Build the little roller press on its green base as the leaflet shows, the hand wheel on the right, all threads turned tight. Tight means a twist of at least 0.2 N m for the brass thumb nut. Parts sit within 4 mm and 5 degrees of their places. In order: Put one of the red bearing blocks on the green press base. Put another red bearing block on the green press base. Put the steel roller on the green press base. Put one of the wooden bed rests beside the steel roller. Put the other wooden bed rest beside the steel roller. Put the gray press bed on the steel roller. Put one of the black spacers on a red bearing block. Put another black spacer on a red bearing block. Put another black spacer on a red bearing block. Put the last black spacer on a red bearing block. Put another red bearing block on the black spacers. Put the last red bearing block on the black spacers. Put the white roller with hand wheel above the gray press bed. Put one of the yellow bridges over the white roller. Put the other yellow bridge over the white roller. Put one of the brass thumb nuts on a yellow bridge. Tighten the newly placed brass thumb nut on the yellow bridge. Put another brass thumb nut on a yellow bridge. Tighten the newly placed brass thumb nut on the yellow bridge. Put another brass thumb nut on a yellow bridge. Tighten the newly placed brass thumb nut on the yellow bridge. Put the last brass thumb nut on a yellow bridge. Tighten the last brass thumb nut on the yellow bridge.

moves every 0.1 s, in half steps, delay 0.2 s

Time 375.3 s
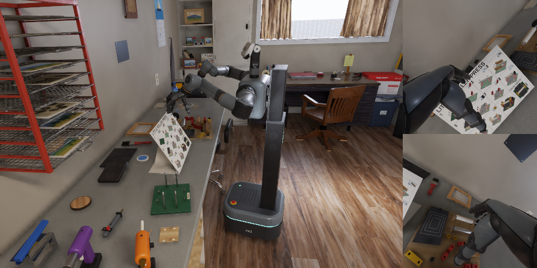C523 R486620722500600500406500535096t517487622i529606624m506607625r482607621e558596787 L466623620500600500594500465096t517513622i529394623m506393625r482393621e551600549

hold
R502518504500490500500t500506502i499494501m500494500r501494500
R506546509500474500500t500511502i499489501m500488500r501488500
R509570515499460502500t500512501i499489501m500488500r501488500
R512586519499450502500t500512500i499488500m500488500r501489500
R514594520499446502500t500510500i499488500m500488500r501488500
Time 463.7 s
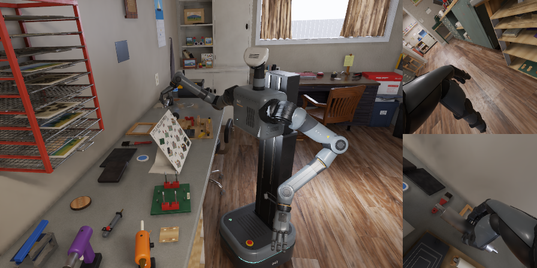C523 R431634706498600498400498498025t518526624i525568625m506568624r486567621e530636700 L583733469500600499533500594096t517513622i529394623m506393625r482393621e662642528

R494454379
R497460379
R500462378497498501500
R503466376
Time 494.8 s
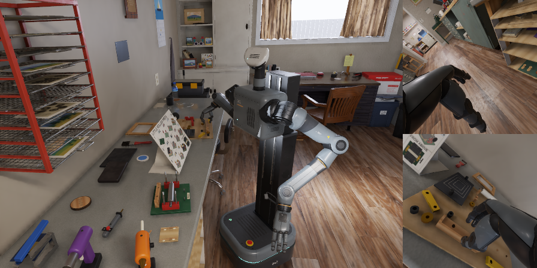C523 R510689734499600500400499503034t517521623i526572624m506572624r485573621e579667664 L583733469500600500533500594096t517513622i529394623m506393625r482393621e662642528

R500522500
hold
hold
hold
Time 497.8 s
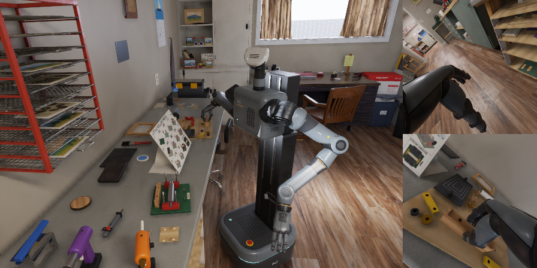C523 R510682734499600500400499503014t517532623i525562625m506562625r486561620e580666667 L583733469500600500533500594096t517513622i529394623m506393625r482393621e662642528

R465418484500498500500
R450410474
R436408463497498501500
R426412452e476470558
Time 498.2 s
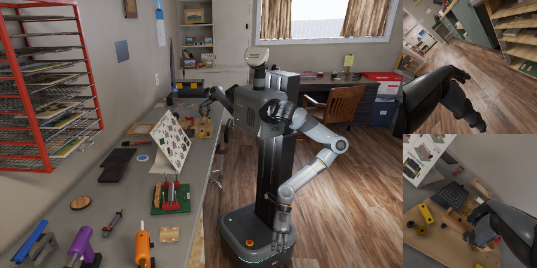C523 R502666730498600501400498502014t517532623i525562625m506562625r486561620e575664674 L583733469500600500533500594096t517513622i529394623m506393625r482393621e662642528

R419420444497496501500e476466558
R421426438497496501500e473460556
R422432429497496501500e470458552
R423438423497496501500e456464546
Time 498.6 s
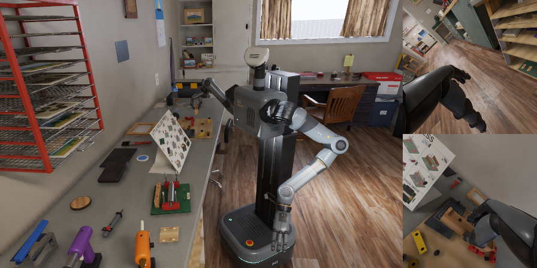C523 R485648719498600498400498500014t517532623i525562625m506562625r486561620e569656686 L583733469500600500533500594096t517513622i529394623m506393625r482393621e662642528

R425440419
R428442414496498502500
R432448407496496502500t503530487i499482492
R436452402
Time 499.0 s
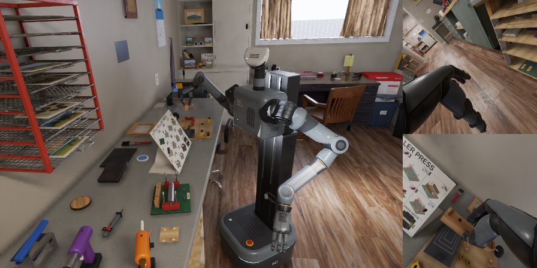C523 R466633698499600496400498497014t517532623i525562625m506562625r486561620e557649695 L583733469500600500533500594096t517513622i529394623m506393625r482393621e662642528

R439456400497498501500
R444458396497496501500
R451462393496496502500
R456466389
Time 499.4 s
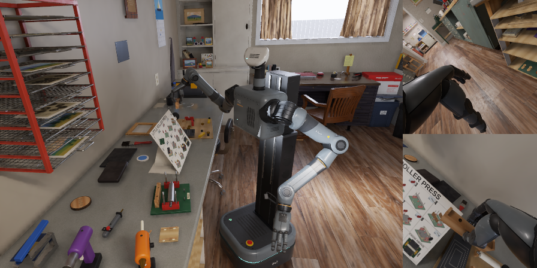C523 R454625679499600495400499495014t517532623i525562624m506562625r486561620e541641700 L583733469500600500533500594096t517513622i529394623m506393625r482393621e662642528

R460470384497496501500
R465474380e435438503
R471478379e439430500
R476482378498498503500e440422494
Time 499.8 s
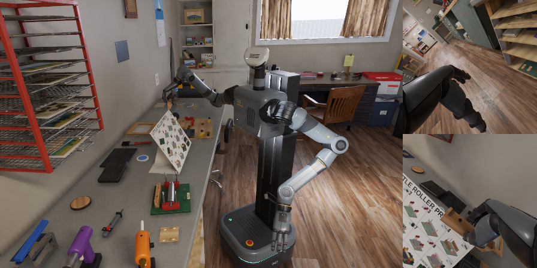C523 R445618653499600494400499493014t517532623i525562624m506562625r486561620e526629701 L583733469500600500533500594096t517513622i529394623m506393625r482393621e662642528

R480486375496496502500e443412489
R487490379497496501500e444410480
R492494409e459430482
R498498438
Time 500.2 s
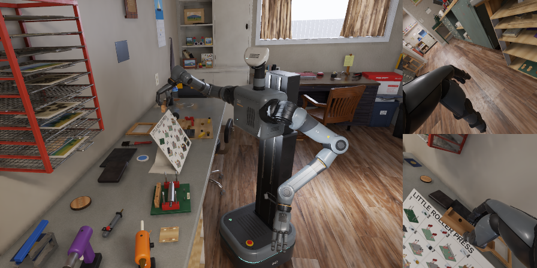C523 R440615627499600494400498492014t517532623i525562624m506562625r486561620e513609699 L583733469500600499533500594096t517513622i529394623m506393625r482393621e662642528

R500500451497498501500
R500498453
R501500449e496424484
R500500446e479458478
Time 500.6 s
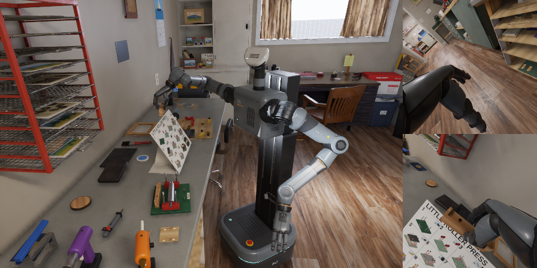C523 R440615613498600494400498491014t517532623i525562624m506562625r486561620e509595696 L583733469500600499533501594096t517513622i529394623m506393625r482393621e662642528

R500500442e445528467
R503504434500498500500e429552455
R504506432e434546448
R510508415500498500500e429548428
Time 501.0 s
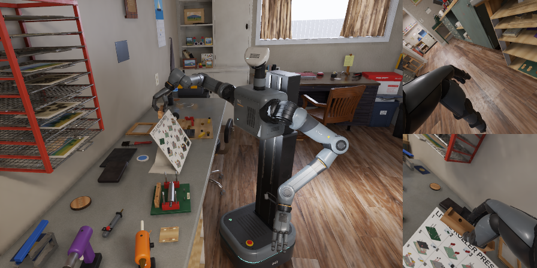C523 R440616602498600494400498491014t517532623i525562624m506562625r486561620e499596689 L583733469500600500533500594096t517513622i529394623m506393625r482393621e662642528

R517514391502496501500e422546405
R521520377i499482493r500498500e429536393
R527526376e443528390
R533532382502498501500e456524389
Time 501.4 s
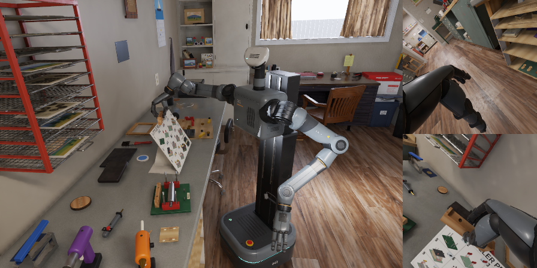C523 R443619580498600495401498490014t517532623i525562624m506562625r486562621e483605669 L583733469500600500533500594096t517513622i529394623m506393625r482393621e662642528

R537536386r500496499e467518389
R540542388e478514395
R543546391500500500500
R545552396502498501500
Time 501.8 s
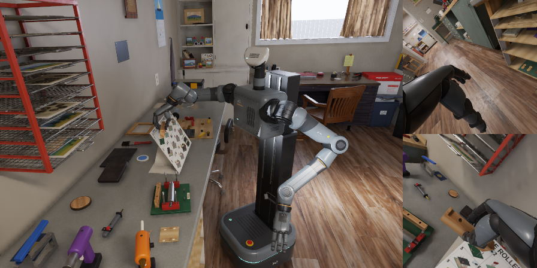C523 R450627554498600496401498489014t517532623i525562624m506562625r486561621e475609645 L583733469500600500533500594096t517513622i529394623m506393625r482393621e662642528

R549558401502498501500
R552566407
R553574413500498500500e517524419
R554582423e520524428
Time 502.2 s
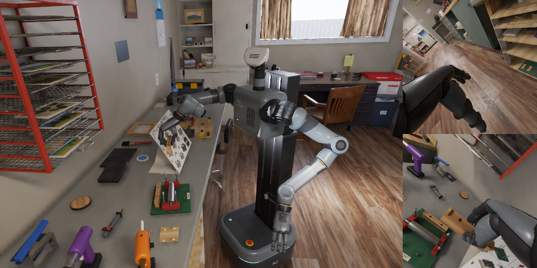C523 R461642529498600499401498488014t517532623i525562624m506562625r486561621e475614624 L583733469500600500533500594096t517513622i529394623m506393625r482393621e662642528

R553588432
R547598447498498499500
R536608464
R520606482e518540485
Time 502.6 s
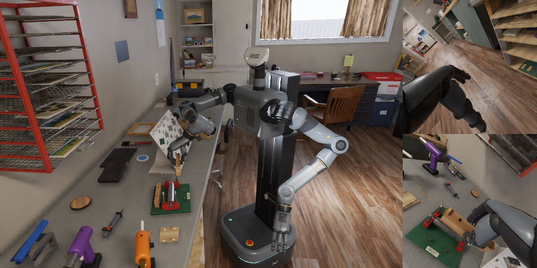C523 R472662515498600499401498487014t517532623i525562624m506562625r486561621e480621609 L583733469500600500533500594096t517513622i529394623m506393625r482393621e662642528

R508598495e514534497
R501582503e510528504
R501564503e510526504
R499540502
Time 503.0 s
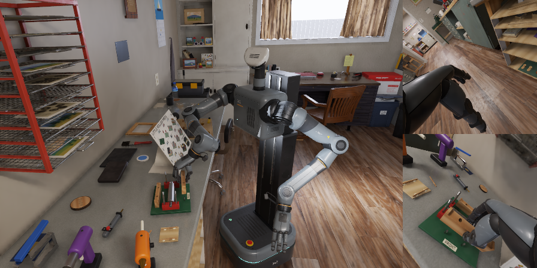C523 R474681513498600499401498487014t517532623i525562624m506562625r486561621e484628607 L583733469500600500533500594096t517513622i529394623m506393625r482393621e662642528

hold
hold
hold
hold
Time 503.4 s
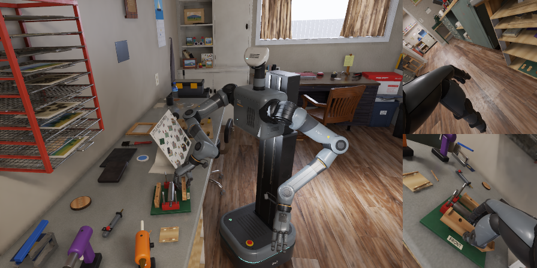C523 R474686513498600499401498487014t517532623i525562624m506562625r486561621e485631607 L583733469500600500533500594096t517513622i529394623m506393625r482393621e662642528

R498502499504502498500
R497504498509504496500
R499504497
R501508498503502499500
R500508500
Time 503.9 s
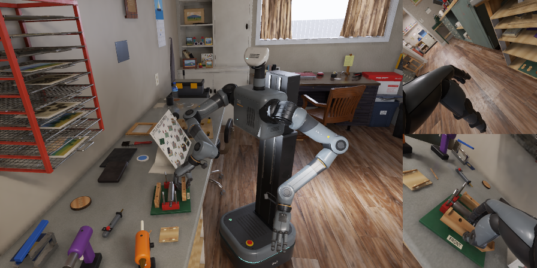C523 R474687513500600502401501489014t517532623i525562624m506562625r486561621e486631605 L583733469500600500533500594096t517513622i529394623m506393625r482393621e662642528

R499506502
R500504500
R500504500
R500508500
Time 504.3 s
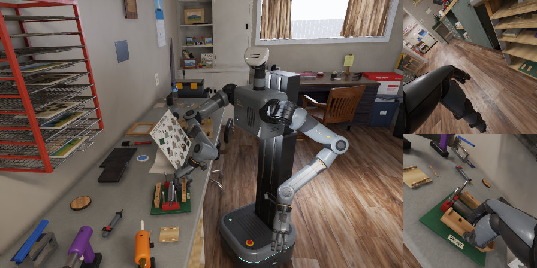C523 R474688513500600503401501490014t517532623i525562624m506562625r486561621e486631605 L583733469500600500533500594096t517513622i529394623m506393625r482393621e662642528

R499510502
R501510503
R501510503
R500510500
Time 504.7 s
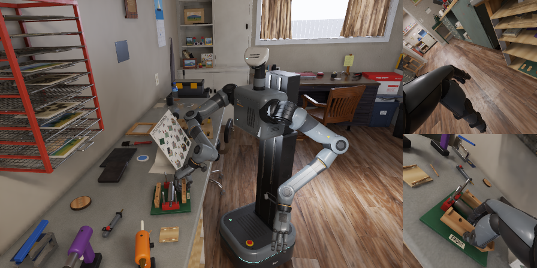C523 R474690513500600503401501489014t517532623i525562624m506562625r486561621e487632605 L583733469500600500533500594096t517513622i529394623m506393625r482393621e662642528

R499510502
R499510502
R499510502
hold
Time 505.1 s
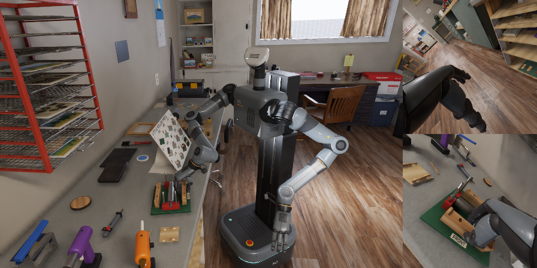C523 R474692513500600503401501490014t517532623i525562624m506562625r486561621e487633604 L583733469500600500533500594096t517513622i529394623m506393625r482393621e662642528

hold
R499504502t502520493i499488496m500492497r500497499
Rt500505499i500497499m500498499r500499500
Rt500499500i500501500m500501500r500501500
Rt500499500i500502500m500502500r500502500
Rt500499500i500502500m500502500r500503500
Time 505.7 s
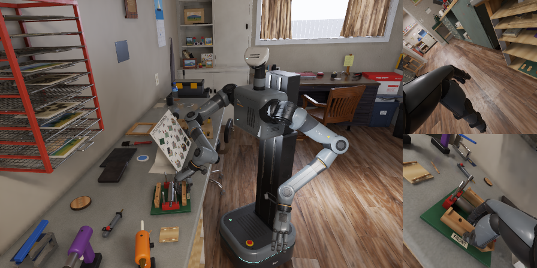C523 R474693513500600503401501489016t517530624i525563624m506562625r486562621e487633604 L583733469500600500533500594096t517513622i529394623m506393625r482393621e662642528

Rt500498500i500502500m500502500r500503500
Rt500493500i501506500m500507500r499507500
R500494500t500491500i501508501m500508500r499508500
R500466500t500494500i500505501
